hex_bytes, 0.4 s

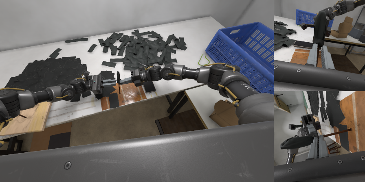R -90 553 393, -96 25 -12, 25 97 3, 2. L -139 547 386, 99 0 12, 12 0 -99, 12. Base. Camera 663, 0 86 51, 100 0 0

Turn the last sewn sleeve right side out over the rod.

7F98037F6800800800D93800800800800800800E38800800800
